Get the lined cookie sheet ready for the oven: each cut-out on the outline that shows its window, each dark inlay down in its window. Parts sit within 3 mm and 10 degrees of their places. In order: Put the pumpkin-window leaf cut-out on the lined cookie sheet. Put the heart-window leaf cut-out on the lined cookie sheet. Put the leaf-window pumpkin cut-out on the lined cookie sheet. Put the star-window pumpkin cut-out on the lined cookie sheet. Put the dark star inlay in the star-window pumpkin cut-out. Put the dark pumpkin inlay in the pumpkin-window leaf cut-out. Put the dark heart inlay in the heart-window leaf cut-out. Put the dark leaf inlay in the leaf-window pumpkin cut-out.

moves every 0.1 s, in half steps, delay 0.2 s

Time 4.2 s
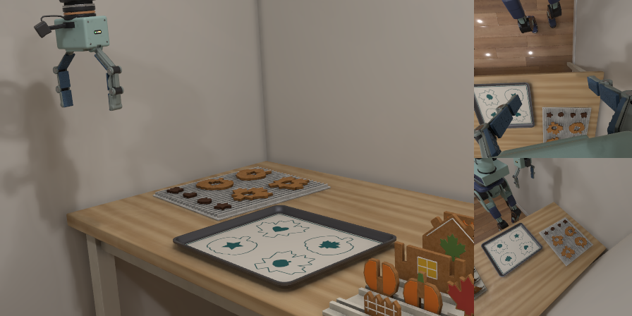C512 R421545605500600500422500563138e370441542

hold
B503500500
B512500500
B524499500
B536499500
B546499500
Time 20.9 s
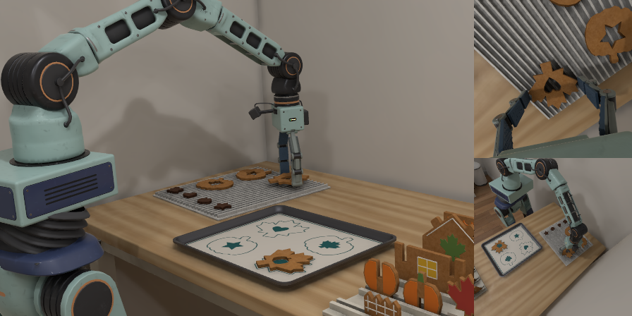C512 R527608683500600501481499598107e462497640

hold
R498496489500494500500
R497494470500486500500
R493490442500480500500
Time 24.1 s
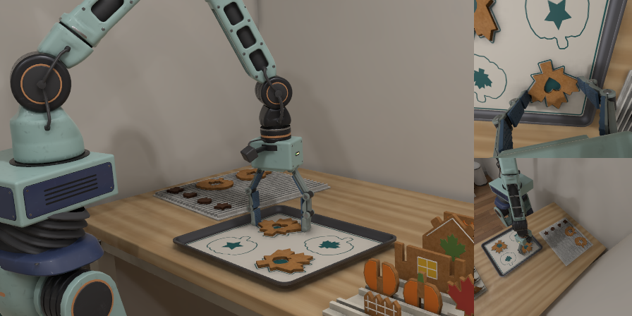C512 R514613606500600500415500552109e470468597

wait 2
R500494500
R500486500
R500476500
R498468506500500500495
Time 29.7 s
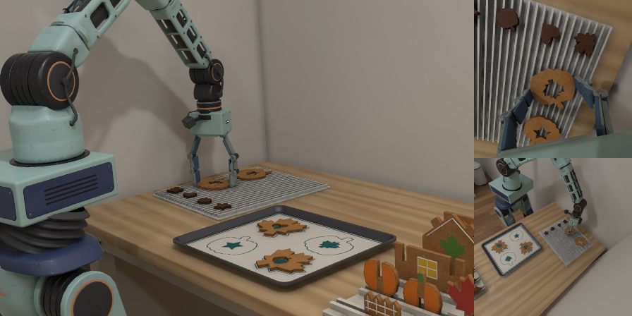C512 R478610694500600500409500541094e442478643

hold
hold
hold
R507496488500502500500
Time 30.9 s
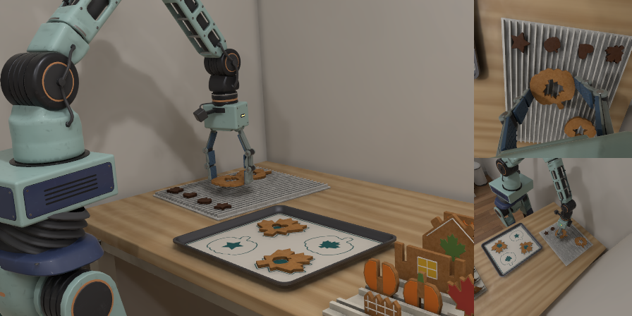C512 R488603672500600500415500553094e446468631

R548498401497516500500e525488459
R547500403499516502500
R548500401500518500500
R547500403498516499500
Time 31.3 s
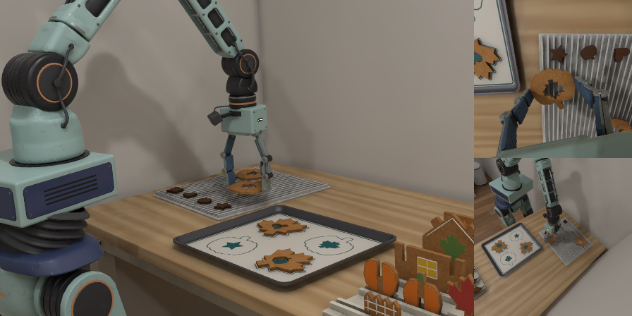C512 R500602648500600500424500564094e452465621

R548500401498516499500
R549502404498516499500
R550502403500516500500
R547502403500516500500
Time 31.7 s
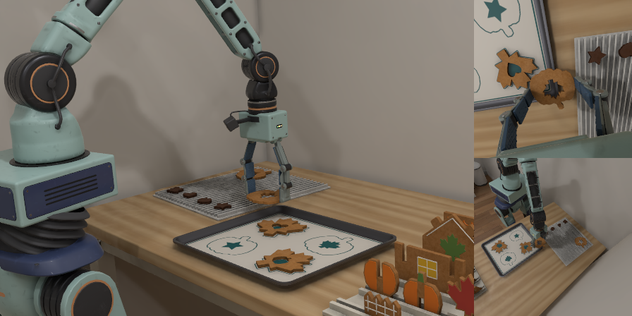C512 R510602627500600500432500574094e458463611

R548504401498516499500
R547506403498516499500
R548508401500516500500
R547508403500516500500
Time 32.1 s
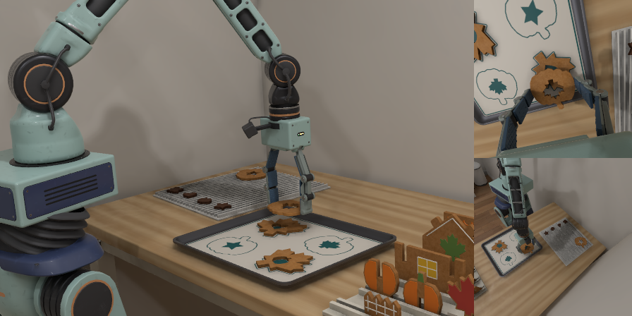C512 R519603608500600500440500580094e465465601

R549510404498518499500
R543514415498518499500
R535518426500516500500
R524518451498512499500
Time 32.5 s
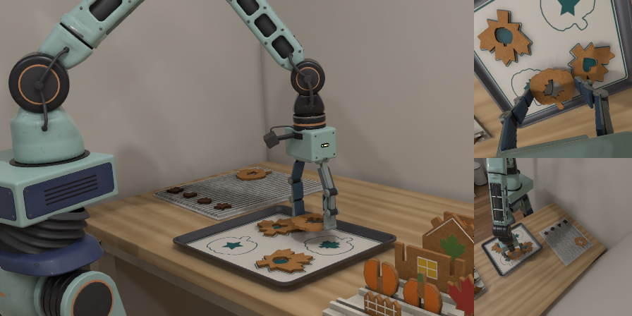C512 R531605585500600500452500588094e472469591

R513516472498508499500
R504508491
R502502497501502498500
hold
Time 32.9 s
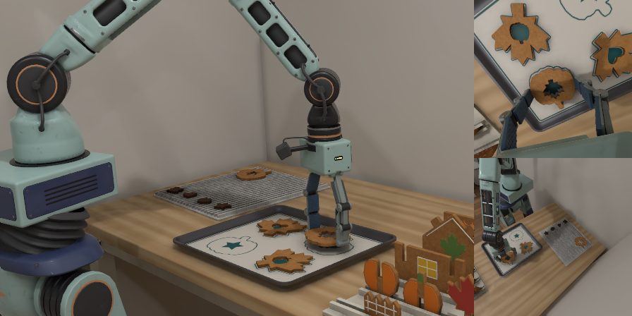C512 R535609575499600500460500591094e477474586

hold
R500506503
R500512503
R499516502
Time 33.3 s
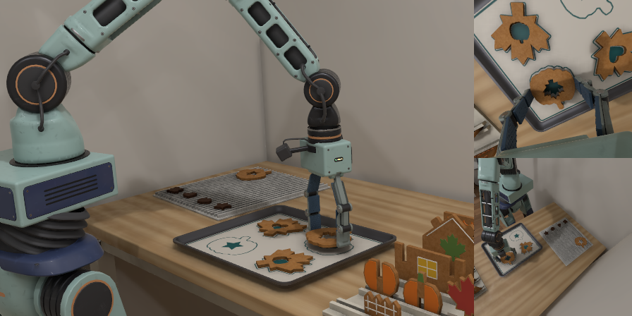C512 R535609575500600500460500592094e477474585

R500514500
R500510500
R500504500500500500511
hold
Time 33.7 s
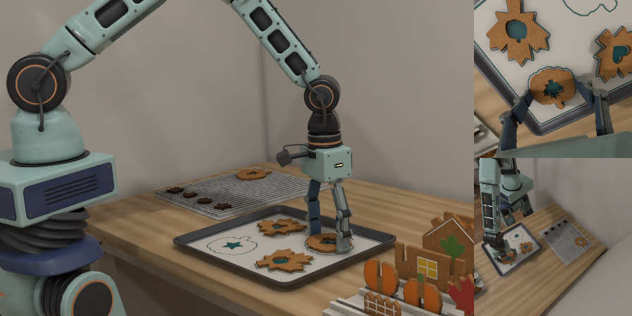C512 R536612575500600500460500592094e479476585

hold
hold
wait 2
R500494500
R500484503
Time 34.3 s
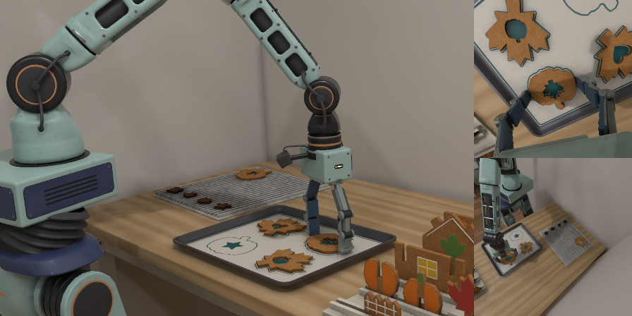C512 R535612576500600500460500592105e479476585

R499474502
R498470506500500500508
R493474532500502500500
R485480564500504500500
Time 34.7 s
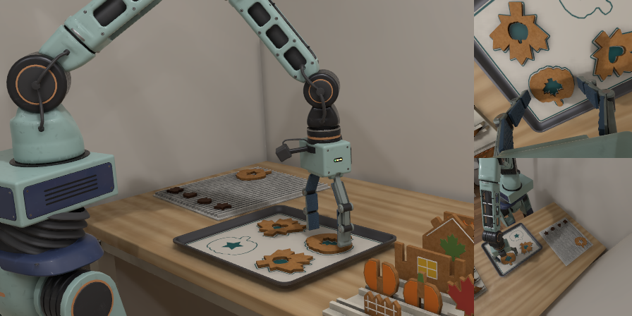C512 R535609576500600500460500592105e477474585

R478488591499506502500
R474490603499508502500
R472494609500508500500
R473494607500506500500
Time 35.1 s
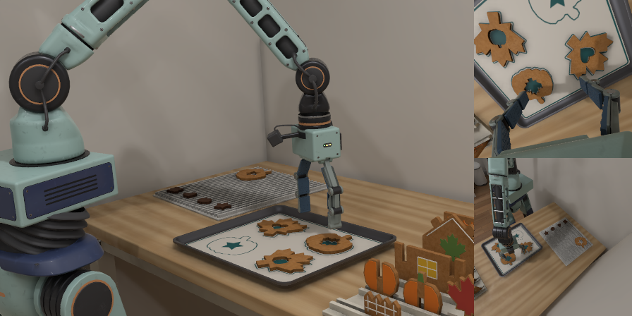C512 R532605591500600500463500593113e473470592

R474496608500506500500
R473496610502508501500
R473498607502508501500
R473498607500508500500e471510563
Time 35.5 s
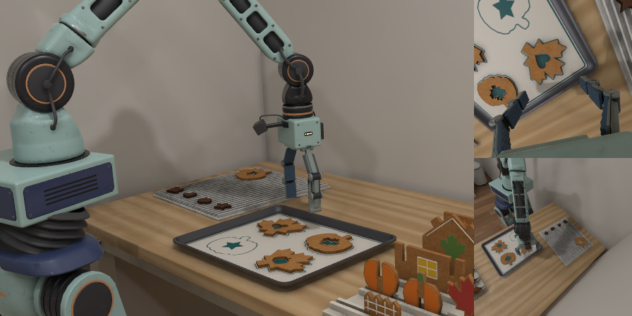C512 R527603611500600500468500595113e467469606

R473500610500508500500e471512563
R473498610500506500500e473514557
R473500607502506501500e473516553
R474500605502508501500e473520550
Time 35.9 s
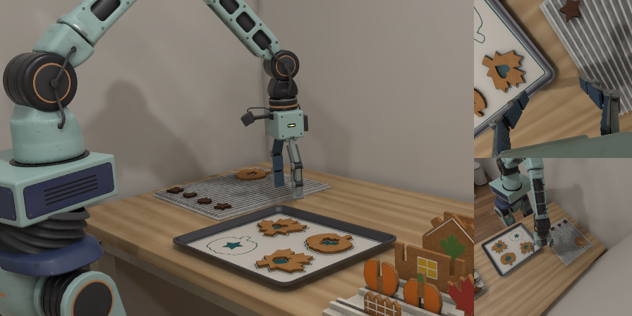C512 R520603638500600499475501597113e461471619

R474500605500508500500
R473500610501508498500
R473502607501508498500
R472502609502508501500
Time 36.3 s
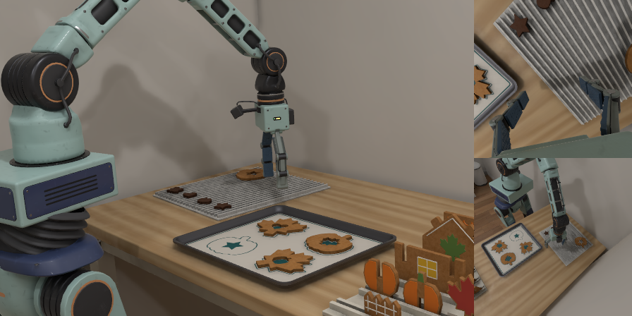C512 R515603659500600499479500598113e455476631

R474504605502506501500
R476506607501506498500
R474506605501508498500
R474506605502508501500
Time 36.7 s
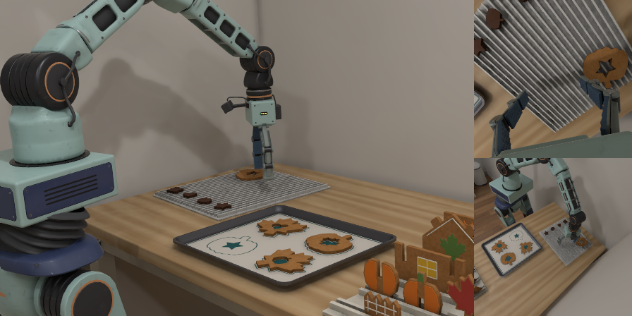C512 R509603685500600499486500599113e450484641

R476508597502508501500
R479512582503506500500
R485512556503506500500
R493510532
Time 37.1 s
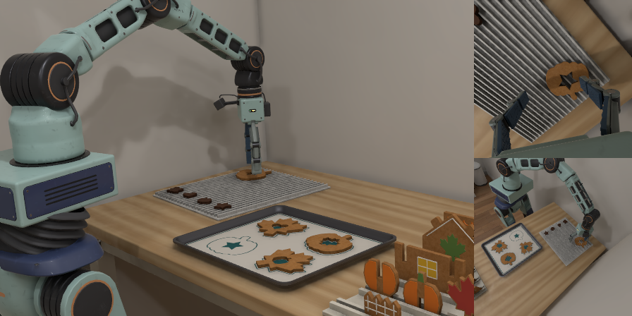C512 R503605707500600499492501600113e447496650

R499506514
R499502504
hold
hold
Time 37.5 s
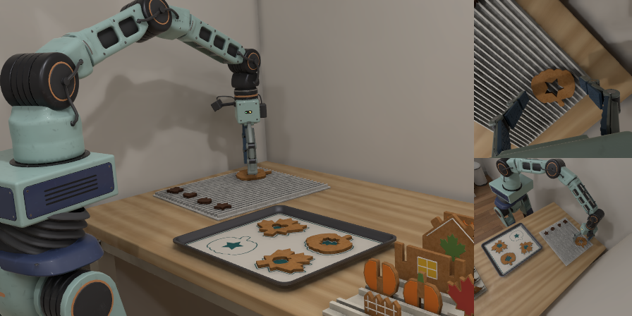C512 R502607713500600500494500600113e447504653

R504508501500498500500
R506516502500494500500
R504518501
R502510501
